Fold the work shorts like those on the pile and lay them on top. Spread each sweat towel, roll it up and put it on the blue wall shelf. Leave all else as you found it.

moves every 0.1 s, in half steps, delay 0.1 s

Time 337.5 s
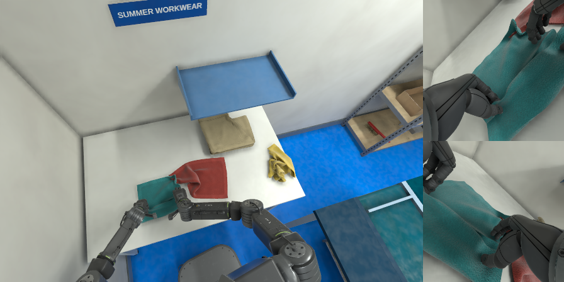C562 R470798317491599507462490592041t513514605i518568605m504567605r489568602l476569592e555733287 L431799303507598484520483403003t513472606i517456606m503456606r490462602l477461592e415714224

R505502490t499495500
Rt499494500
Rt499494500
Rt499494500
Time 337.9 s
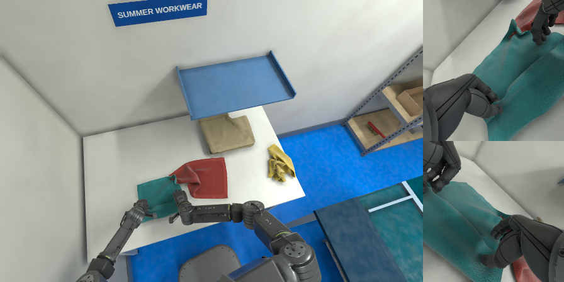C562 R470798315491599508462489592043t512512604i518568605m504567605r489568602l476569592e555733286 L431799303507598484520483403003t513472606i517456606m503456606r490462602l477461592e415714224

Rt499494500
R504502496500500500500t500503500i500495500m500495500r500495500l500497499
R505504492496500498500t500504500
R507504489492500497500t500504500i500495500m500495500r500495500l500496500
R505504492490500495500t500504500i500495500m500495500r500495500l500494500
R506504494488500495500t500503500i500495500m500495500r500495500l500494500
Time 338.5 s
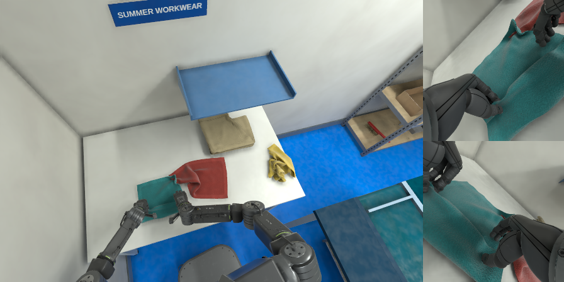C562 R470798314492600505462492592032t513518604i518562605m504562605r489563602l476565592e556733286 L431799303507598484520483403003t513472606i517456606m503456606r490462602l477461592e415714224

R504504494486500495500t500502500i500495500m500495500r500495500l500495500e493492511
R504504494488500495500t500502501i500495500m500495500r500495500l500495500
R506502494490500495500t500501501i500495500m500495500r500495500l500495500
R506502494492500497500t500502501i500495500m500495500r500495500l501495500
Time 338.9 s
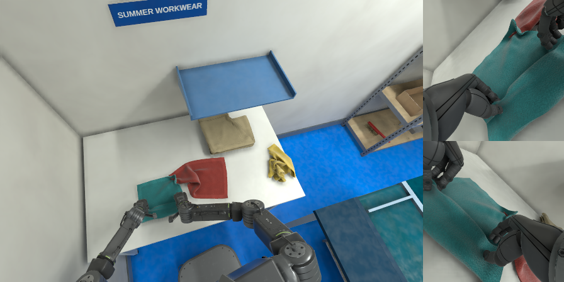C562 R471799313495600498462500592020t513523604i518556605m504556605r489556602l476558592e555732288 L431799303507598484520483403003t513472606i517456606m503456606r490462602l477461592e415714224

R505502492492500497500t500502500i500495500m500495500r500495500l501495500
R505502492492500497500t500503500i500494500m500495500r500495500l500495500
R505502492492500497500t500504500i500494500m500495500r500495500l500495500
R504502494492500497500i500493499m500495500r500495500l500495500
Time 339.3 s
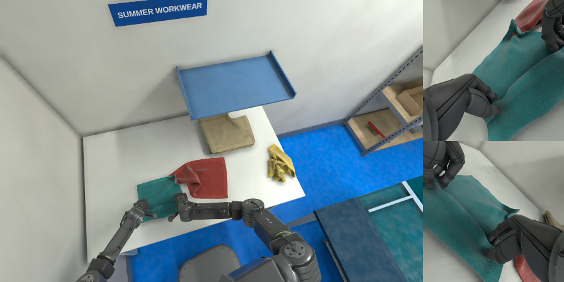C562 R471799311498600493462505592013t513525604i518552606m504551605r489550602l477551592e555732288 L431799303507598484520483403003t513472606i517456606m503456606r490462602l477461592e415714224

R504502496492500497500t499505500i500492499m500494500r500495500l500495500
R502502498490500497500t498506500i500492499m500494499r500495500l500495500
R502502498490500497500t498506500i500493499m500493499r500494500l500495500
R502502500490500497500t498507499i500493498m500493499r500494500l500495500
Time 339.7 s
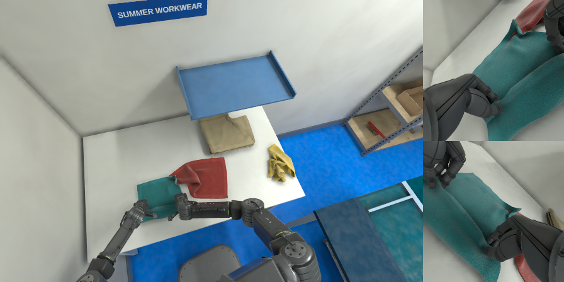C562 R472799311499599488462511592005t514528605i518545606m504546606r489544602l476545592e554731289 L431799303507598484520483403003t513472606i517456606m503456606r490462602l477461592e415714224

Rt498503499i500494498m500493499r500495500l500495500
Rt498507498i500498499m500498498
Rt499513496i499495498m500497497
Rt499519494i499493497m500496497
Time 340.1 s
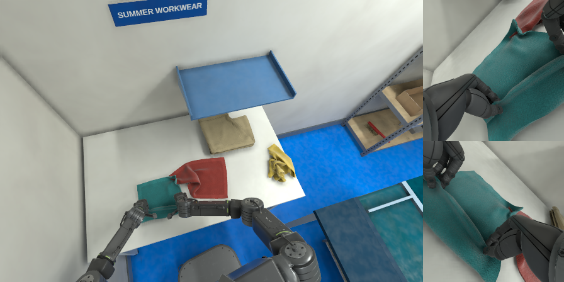C562 R472799311501599484463515592002t515527606i518542605m503543606r489539603l476540592e554731289 L431799303507598484520483403003t513472606i517456606m503456606r490462602l477461592e415714224

Rt499520494i499492497
hold
R502500500 L502496498
R502496498502500502500 L502492496502500500500
R504490498504500504500t500519493i499491496m501494497 L503486492504500502500
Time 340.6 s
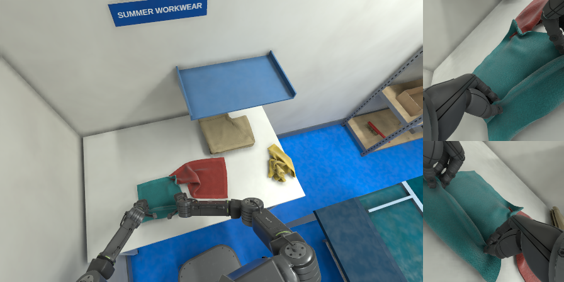C562 R472799311500599484462515591001t515529606i518543606m503543606r489538603l476540592e554731289 L431798303507598484519483403003t513472606i517456606m503456606r490462602l477461592e415714224

R504486496504500504500 L505484488506500502500
R505484490506500504500 L509486481508500501500
R507488485506500504500 L510490475508500501500
R507492481 L510494471508500501500
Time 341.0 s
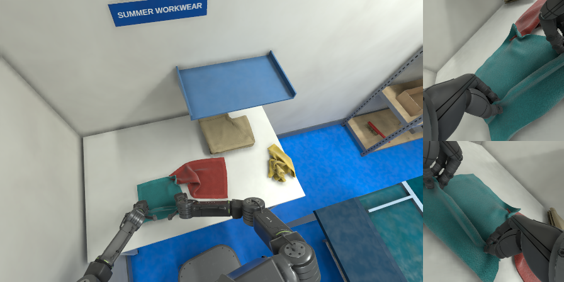C562 R472797310499599487462511592000t515530606i518544606m503542605r489538603l476540592e556732289 L432796300506599488520487403003t513471606i517456606m503456606r490462602l477461592e413714219

R509494479504500504500 L510496473508500501500
R508498477 L508498473506500502500
R508498477504500502500 L510498473506500502500
R507498481 L508498475
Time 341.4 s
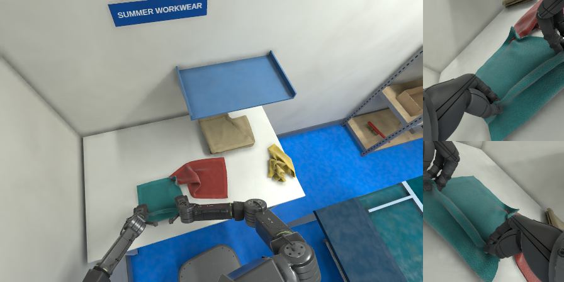C562 R473796306497599489462509592000t515530605i518544606m503542605r489538603l476540592e558733288 L433796296505600492520491402003t513471606i517456606m503456606r490462602l477461592e412714214

R507498485 L507498481504500502500
L505500490
L504500494
hold
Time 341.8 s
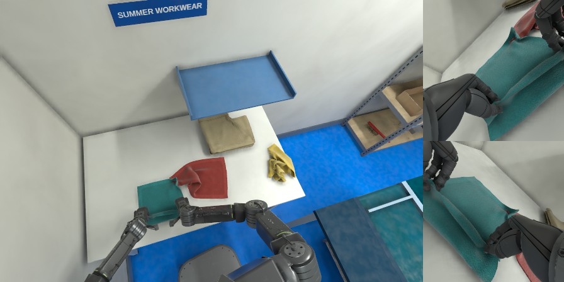C562 R474796305497599490462508592000t515530605i518544606m503542605r489538603l476540592e559733287 L433796294505600494520493402003t513471606i517456606m503456606r490462602l477461592e412715212

R502500498
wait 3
R504494496496500500500 L504494496496500498500
R504486494490500499500 L504488494492500497500
R505480492482502497500 L505480490484500495500
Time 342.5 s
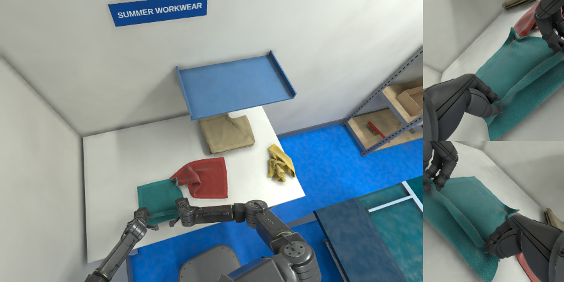C562 R474796304497599489462509592000t515530605i518544606m503542605r489538603l476540592e559733287 L434796294505600492520492402003t513471606i517456606m503456606r490462602l477461592e411714212

R505476492476502498500e501486518 L505476488477500494500
R505476492472502498500 L507476487475500492500
R505478492472502500500 L507478487473500490500e492474527
R506484494476502500500 L505482490477500492500e494478525
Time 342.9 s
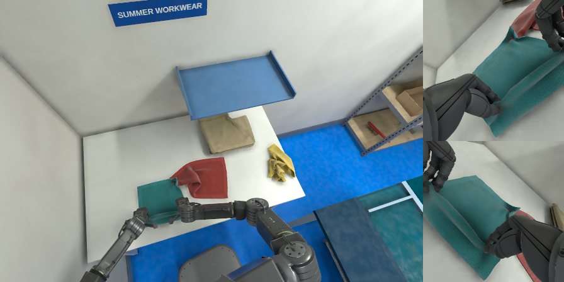C562 R474792302498597476463522590000t515531605i518544606m503542605r489538603l476540592e559731290 L434792291509598481519479404003t513471606i517456606m503456606r490462602l477461592e410710215

R504488494480502501500 L503486492481500493500
Rt501512495
hold
hold
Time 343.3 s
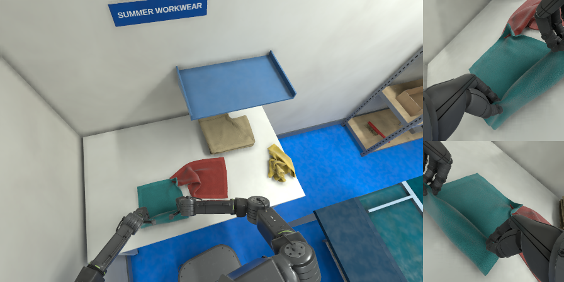C562 R474791301498594466464531588000t513536604i518542605m504539604r489538603l476540592e560731291 L435790290513595471518469407003t513472606i517457606m503456606r490462602l477461592e409708217

Ri499492497m500499499r500504500l501504500
hold
hold
R502498498504500500500t501508497i499495498m500501500r500504500l499504500 L502500504
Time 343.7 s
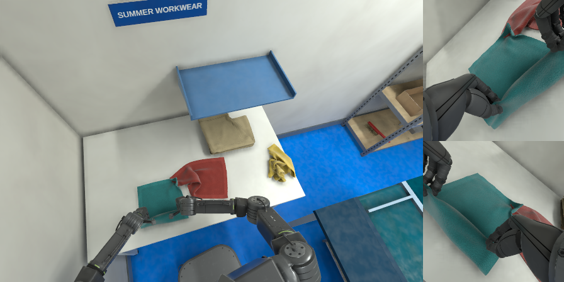C562 R474791301497594465464531588000t513536604i519542606m503540604r489541602l477543592e560731291 L435790290513595471518469407003t513472606i517457606m503456606r490462602l477461592e409708217

R502496498510500501500t500495500i500506501m500511502r500508500l497512502 L501504508502500500500
R502496496516498503500t499479501i500520501m499520502r500522501l499521501 L499508512504500502500
R502494496522498502500t500475501i499522500m500522501r500523500l499520500 L497512514506500502500
R502494494526498504500i499518499l502514498 L497516516508500503500
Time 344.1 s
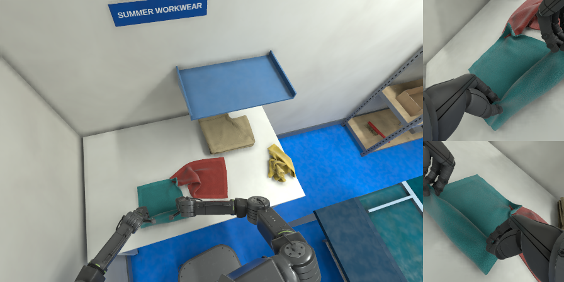C562 R474790301497596471463526589016t513525604i519554607m503554606r489557603l475559593e560731290 L434791291513595472518470406003t513472606i517457606m503456606r490462602l477461592e410709218

R501494492528498504500m501510500l502508499 L499520514508500503500
R502496494526498502500t500497500m500505500 L499518512506500504500
R502496496520500503500 L500516506504500504500
L500508504
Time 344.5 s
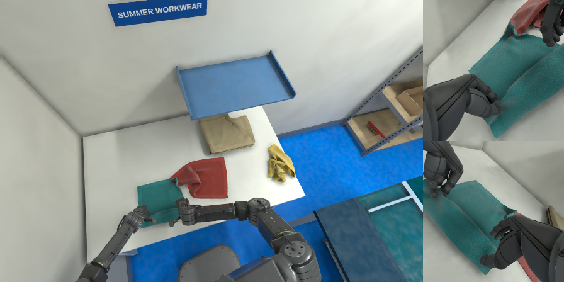C562 R474790301496599486462511592043t513511605i518567606m503567606r489568602l477570592e561733288 L433794294511596476519474405003t513472606i517456606m503456606r490462602l477461592e412711219

R502498498506500502500 L502504502502500502500
hold
hold
hold
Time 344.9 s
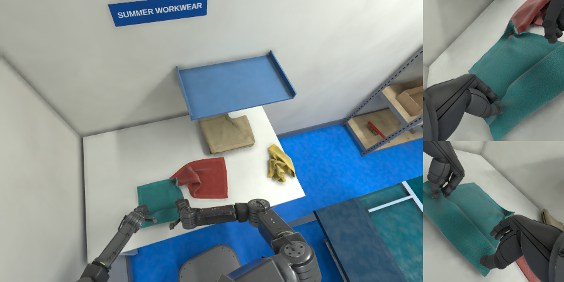C562 R474789301495599490462508592043t513511605i518567606m503567605r489568602l477570592e561733288 L433796295510597477519475405003t513472606i517456606m503456606r490462602l477461592e412712219

L500496504504500502500t501483494l500499500
L501496508506500502500t501490496i500502499m500499499r499493501l498494501
L501496510508502501500t500504499i501489501m500487500r499483501l498483502
L501498508508502501500t500514499i500481500m500483500r499476501l500475500
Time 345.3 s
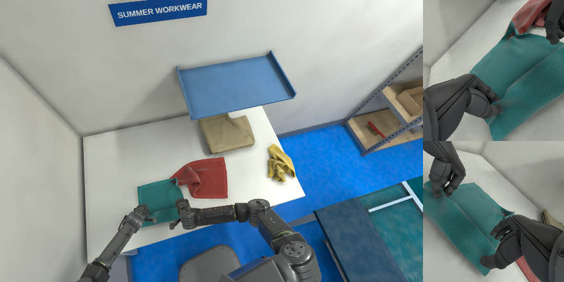C562 R474789301495599490462508592043t513511605i518567606m503567605r489568602l477570592e561733288 L433795296510597480519478404006t513471605i518454606m503452606r489455603l475454593e412712219

L500498506508502501500t500517499i500480498m501485499r500479500
L500498506508500501500t500512500i500487499m500489500r501489499
L500498506508500501500m500494500r501495499l501495499
L500498506508500501500t500501500m500497500
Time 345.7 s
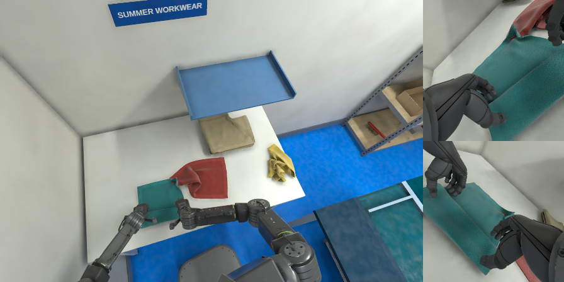C562 R474789301495599490462508592043t513511605i518567606m503567605r489568602l477570592e561733288 L433795297509598484519483403039t513487605i518435605m503436606r489435603l476434592e412712218

L501498508508502501500
L501498508508502501500
L502498506508502503500
L502500504
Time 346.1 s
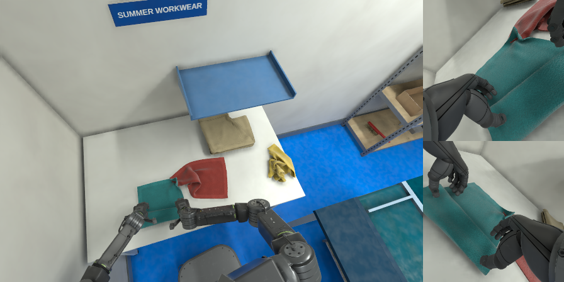C562 R474789301495599490462508592043t513511605i518567606m503567605r489568602l477570592e561733288 L432795299508599488518487402040t513487604i518434606m503435605r489434603l476433592e412713218

L502500502504500502500
hold
hold
L502498498
hold
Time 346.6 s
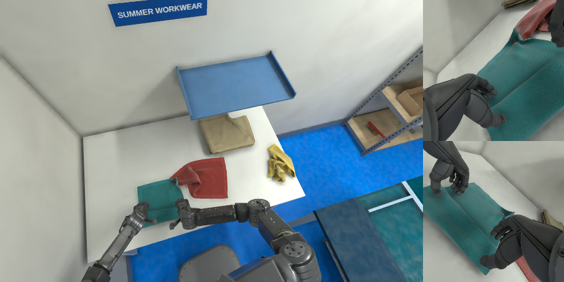C562 R474789301495599490462508592043t513511605i518567606m503567605r489568602l477570592e561733288 L432795299507599490518489402040t513487604i518434606m503435605r489434603l476433592e413714218

hold
R504502496t500501500i500499500m500499500r500499500l500499500 L502492496500502500500t500501500i500499500m500499500r500499500l500499500
R503506492 L503486492502504500500
R505510486504502502500 L505482482502506500500m500499500
R505512482 L508484469
R507516479506502504500 L509488459502504502500
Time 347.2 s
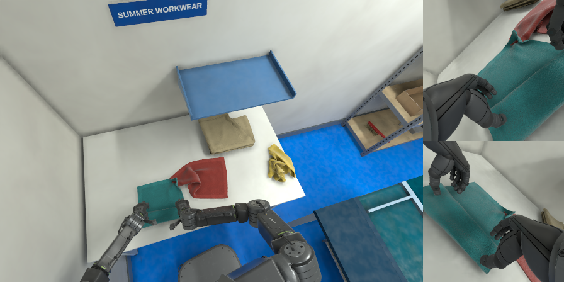C562 R474791300495599491463507593042t513512605i518566606m503566605r489567602l477569592e561734287 L433793298507599491516490402041t513487604i518433606m503434605r489433603l476432592e411712215

R507516479506502504500 L513492455
R507518479506502504500 L513496455504502502500
R507518481508502503500 L515498455504500500500
R507520483508502503500 L513502463508500499500
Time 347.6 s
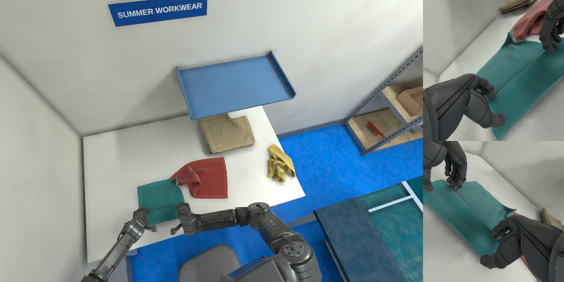C562 R475794296493600494464503593042t513512605i518566606m503566605r489567602l477569592e562736284 L434792291506600492514491401041t513487604i518433606m503434605r489433603l476432592e409712208

R507522485508502503500e497506488 L510510471512500501500
R505520490508502503500e495506490 L509520479514500503500
R504518494510502503500e495504492 L507526485516500503500
R504516496510502503500 L503530490518500503500
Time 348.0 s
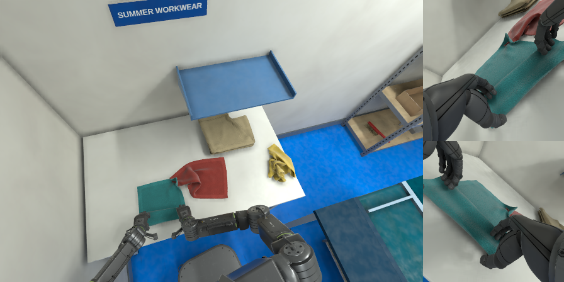C562 R475797295491600499465498594042t513512605i518566606m503566605r489567602l477569592e562737282 L435794286505600499515498401041t513487604i518433606m503434605r489433603l476432592e410714203

R504514498510500503500 L504526494518500503500
R504512498508500503500 L504522496516500503500
R502508498506500504500r501500500 L504514496512500501500
R502506498m500501500 L504510498508500501500
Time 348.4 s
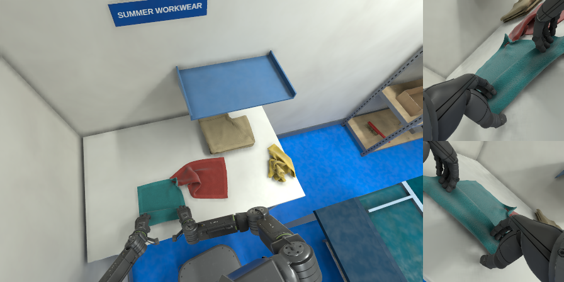C562 R476799294489599505465491593042t513512605i518566606m503566605r489567602l477569592e562738281 L436799285504600508514508401042t513487604i518433606m503433605r489433603l476432592e413718199

L502506498e502502500
Ri500501500
R502504500 Lr500500499
Li499501500
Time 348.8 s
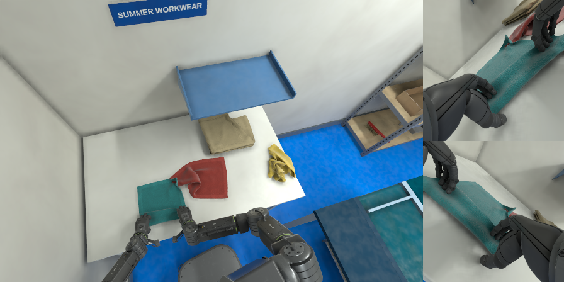C562 R476799294488599506465490593042t513512605i518567605m503567605r490567602l477569592e562738281 L436799285504599512514511402042t513487604i518433605m503433605r489433602l476432592e413719198

hold
R502504502t500505500i500495500m500496501r499495500l500497500 L502500502t500495500i500505500m500505500r500505500l501506500
R500502506 L501500508
R499502510t500505500i500495500m500495500r500495500 L501500510t500495500i500505500m500505500l500506500
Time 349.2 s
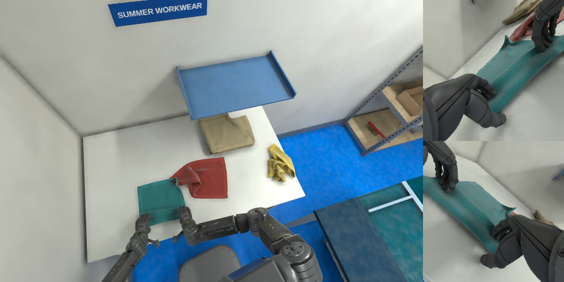C562 R475799295488599507465490593036t513515605i518564606m503564605r489564602l477567592e562738281 L436799286504599512514511402036t513484604i518436606m503437605r489436602l477436592e413719199

R499502510t500505500i500494500m500495500r500495500l500497500 L501500508t500496500i500506500m500505500r500504500l500505500
R501502508t500505500i500494500m500495500r500495500 L501500508t500496500i500506500m500504500r500504500l500505500
R500502506t500505500i500494500m500496501r500495500l500497500 L501500508t500496500i500506500m500504500r500504501l500505500
R500502506t499505500i500494500m500496501r500495500l500497500 L500500506t500496500i500506500m500504501r500504501l500505500
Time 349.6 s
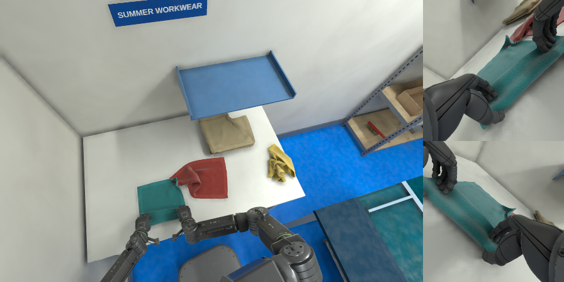C562 R475799296488599506465490593025t513521605i518558606m503558605r490558602l477564592e561737281 L435799288504599512514511402025t513480605i518442606m503442605r489442602l477442592e413719200

R500502506t499505500i500494500m500495500r500495500 L500498506t500496500i500506500m500504501r500504500l500505500
R500502506t500505500i500493500m500495500r500495500l500497500 L500498506t500495500i500507499m500504500r500505500l500505500
R500502506t500505500i500493500m500495500r500495500l500496500 L500500506t500495500i500507500m500505500r500506500l500505500
R500502504t500506499i500492499m500495500r500495500 L500500506t499495500i500507500m500505500r500505500l500505500
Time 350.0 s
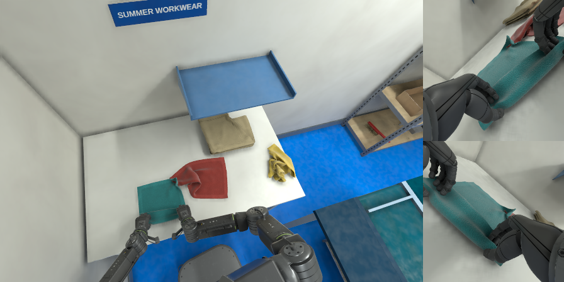C562 R474799298488599506465490593015t513525605i518552606m503553605r490553602l477560592e561737282 L435799289504599511514511402015t513475605i518448606m503447605r489447602l477449592e413719201

R500502504t500507499i500491499m500495500r500495500l500495500 L500500506t499495500i500507500m500505500r500506500l500505500
Rt500507499i500492499m500494500r500495500l500495500 Lt499495500i500508499m500505500r500506500l500505500
Rt499502500i500493499m500494500r500494500l500494499 Lt500495500i500508499m500505500r500506500l500505500
Rt499501499i499498499m500494499r500494500l500494499 Lt500494500i500508498m500505500r500506500l500505500
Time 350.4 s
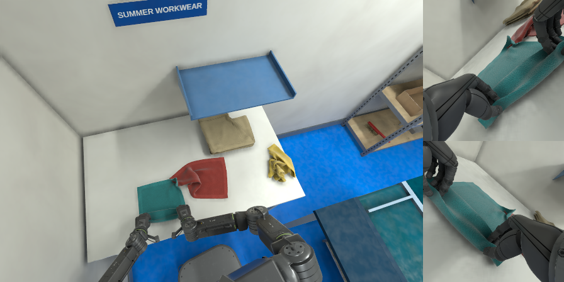C562 R474799298488599506465490593009t514527606i518546607m503549606r490547603l477554592e561737282 L435799290504599511514511402005t513471605i518454606m503453606r489454603l476455592e413719202

Rt498504499i499497499m500497499r500493499l500494500 Lt500493500m500506500r500506499l501505500
Rt499511497i499493498m500497498r500493499l500490500 Lt500496499i499504499m500506499r500506499
Rt500517495i499490497m500496498l500491500 Lm500507499
Rt500520494i499488496m501496498 Lt500488497i499506498m500503498l500501500
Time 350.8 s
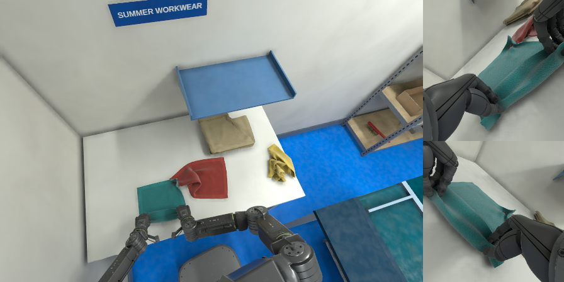C562 R474799298488599506465490593006t514527605i517545606m503546605r489542603l476543592e561737282 L435799290504599511514511402003t512472606i518457606m503456607r489460602l477460592e413718202

Lt501482495i499508497m500504497
Rt500518494 Lt502477492i499511495m501505496
Rt500519493m500495498r500497499l500499500 Lt502477492
Li498512495
R504500502496500498500 L502496502496500498500
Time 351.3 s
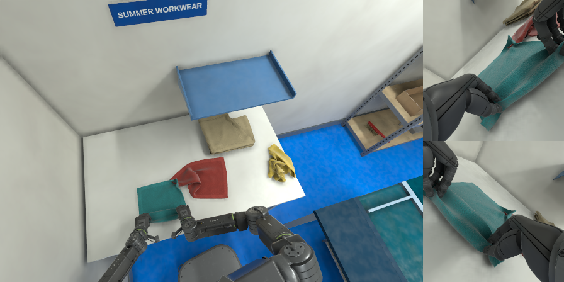C562 R474799298488599506465490593004t514529605i517545606m504546605r489541603l476541592e561737282 L435799289504599511514511402000t513470606i520456606m504456605r489461602l477460592e413718202

R502496504494502498500i500488495 L500492504492498499500
R503490508488502497500 L499484508488498499500m500505498
R501486510484502495500 L499480510484498499500
R499482512482502495500i498489496 L497476512480498497500
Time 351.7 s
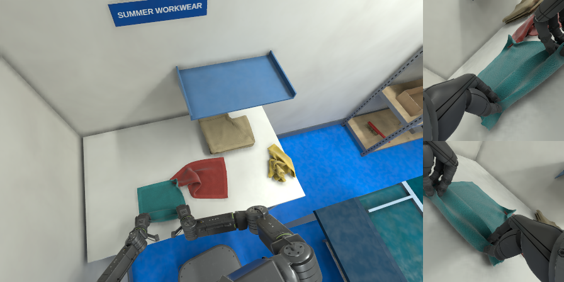C562 R474798299490599502466495594003t515529605i519544606m503545605r489540603l476540592e560736283 L435797290505600507515506401000t512469606i518456606m503456605r489461602l477460592e412716205

R499480512480502495500 L497474514480498497500
R499480514480502495500 L497476516480500495500
R499482514480502495500t499519493i497489495 L499478516480500495500
R499486516480502497500 L497480518480500495500
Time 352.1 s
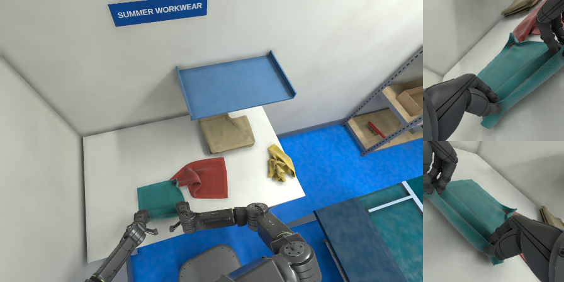C562 R474795301493599491467506594003t515529605i519544606m504545605r489539602l476540592e560734286 L434794292506600496516495401000t512469606i518456606m503457605r489461602l477460592e410712211

R497486516480500497500 L497482520480500495500
R497488518480500499500 L496484524480500495500
R497488520480500497500 L496486526480500495500
R500492524480502497500 L496488530480500495500
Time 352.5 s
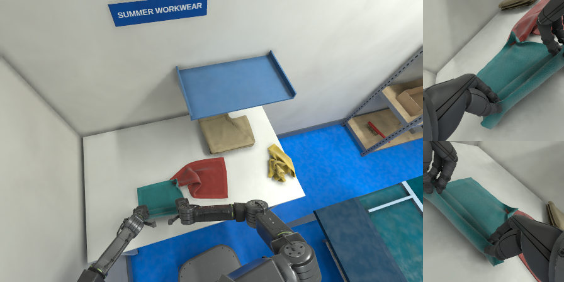C562 R473793303494598479467518593003t514529605i517545606m503545605r489539602l476540592e559732288 L433791296509598484516483403000t512470606i518457606m503457605r489461602l477460592e410709218

R498492526480502497500 L496492532480500495500e514486559
R496494532480502499500 L495496538480498495500
R495498536480500499500m500496499e479480522 L493500545482498495500
R495504540484500499500 L493508547486500495500
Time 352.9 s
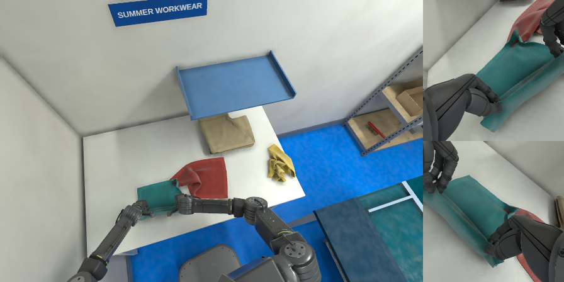C562 R472792308495595468469529590003t514529605i517544606m503545604r489539602l476540592e556730291 L432790301512595473516471406000t512470606i518457606m503457605r489461602l477460592e413707228

R495508540488500499500 L493514545490500497500
R494512534 L494518534496500498500
R496514524 L496516522
R499510514 L499512510
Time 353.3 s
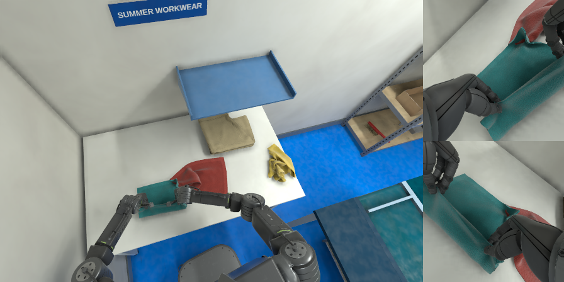C562 R471794314496592461469536588003t514529605i516544606m503545605r489539602l476540592e552728292 L431793308515593467515465408000t512470606i518457606m503457605r489461602l477460592e418709235

hold
hold
hold
hold
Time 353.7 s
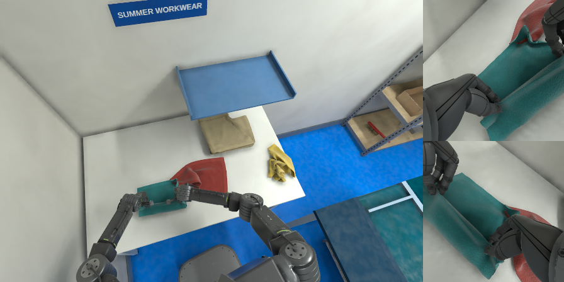C562 R470795315496592461469535588003t514529605i516544606m503545605r489539602l476540592e552728292 L431794309515593467515465407000t512470606i518457606m503457605r489461602l477460592e419710236

R500498504504500500500t500516495i500491497m500498499r500502500l500502501 L500498504504500502500t502482494i499509497m500502499r500498501l499498500
R499498508506500500500t499503498i501503500m500508500r500508501l498510502 L501498508506500504500t501496497i500496500m500492500r500491501l497490502
R497498510508500501500t499488500i501518501m500517501r499523501l499523501 L501498510508502503500t501512499i500483501m500481500r500474502l499476501
R497500510510500501500t499483499i501520499m500519500r499525500l501523500 L501500510508502503500t501518499i500478500m500479500r500478500l500477500
R499500508510500501500t499482500i500519498m501515500r501518499 L501500508508502503500t500519500i500480499m500484500r501486499
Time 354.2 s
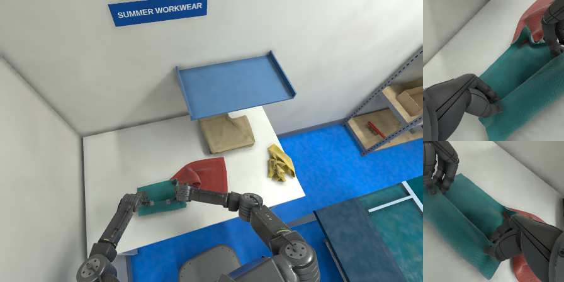C562 R470795317496593465469532589019t513524605i517555607m503556606r488554603l474556594e551727292 L430794311513595470515469406016t513474605i518447607m503444605r489445604l474444594e419710236

R499500508510500499500t500491500i500509499r501509499l502507499 L501500508508502503500t500510500i500490499r501492498l501493499
R499498510510498499500t500497500i500503500m500503500l501504499 L501498508508500503500i500497499l502495499
R497498510510498499500 L501498508508500503500
R499498512510498499500 L501496510508500503500
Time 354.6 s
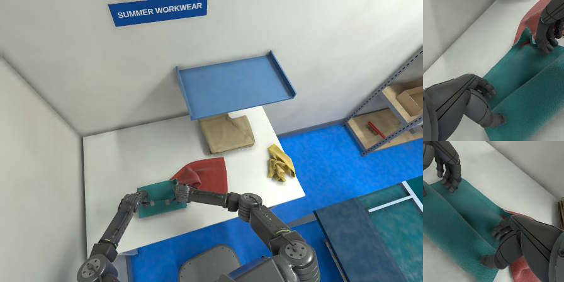C562 R469795319496595470468527591043t513511605i518567606m503567605r489567602l477568592e550727292 L430794312511596475515473405042t513488605i518433605m503433605r490433602l476432592e419710235

R499498510510500499500 L501496510508502503500
R499498512510500501500 L501496510508502503500
R499498510508500501500 L501498510508502503500
R499500510508498499500 L501498508508502503500
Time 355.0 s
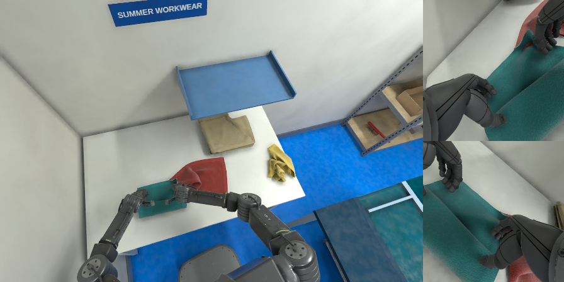C562 R469795321496597475468522592043t513512605i518567606m503567605r489567602l477569592e550727292 L430794314509597479515478404043t513488605i518433605m503433605r490433602l477431592e419711235

R499500510508498499500 L501498508508502501500
L502498504506500502500
hold
hold
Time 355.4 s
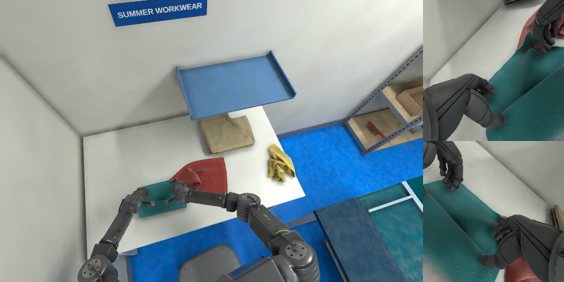C562 R468795323497598479467519593043t513512605i518567606m503567605r489567602l477569592e549727292 L429794316508598483514482403043t513488605i518433605m503433605r490433602l477431592e419711235

hold
hold
R502490496506500502500 L502492496504500502500
R503484492510498501500 L501484490508498501500
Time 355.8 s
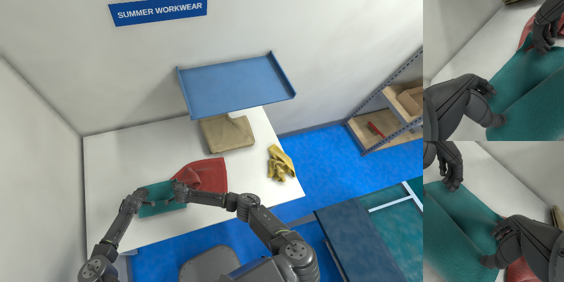C562 R468795323496598480467518593043t513512605i518567606m503567605r489567602l477569592e549727292 L429794316508598484515483403043t513488605i518433605m503433605r490433602l477431592e419711235

R507480479512498501500 L502482476512498501500
R510482467512498501500 L505484460514498501500
R513486453510498501500 L510488447510498501500e470496446
R514492445508498501500 L514492439508498501500e472496446
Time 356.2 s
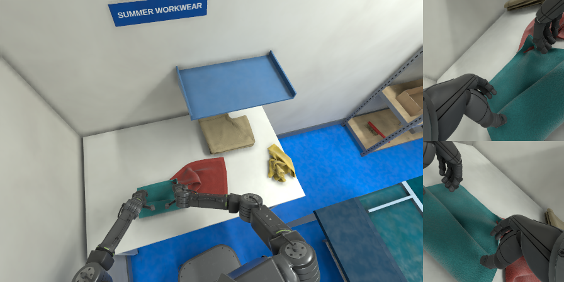C562 R469792319496599486466511593043t513512605i518567606m503567605r489567602l477569592e553729292 L430792311507599491516490402043t513488605i518433605m503433605r490433602l477431592e415711227

R518496441e526512492 L515496435
R518500441504500502500 L515498435504500500500
R516504447506500504500 L516502441506500502500
R515512455512500505500 L514508449510500501500
